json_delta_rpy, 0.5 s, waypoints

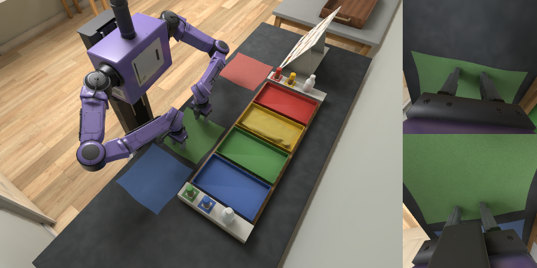R 367 -174 815, 0 0 -100, 99 -11 0, 45. L 388 15 815, 0 0 -100, 99 -11 0, 47. Base. Camera 785 -632 1800, -30 48 -83, 87 50 -3

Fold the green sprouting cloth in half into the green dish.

{"right": {"position": {"x": -0.1, "y": -0.1, "z": -3.5}}, "left": {"position": {"x": -0.7, "y": 0.0, "z": -4.4}, "grip": 0.46}, "base": {"forward": -0.2, "left": 0.0, "turn_left": 0.0}}
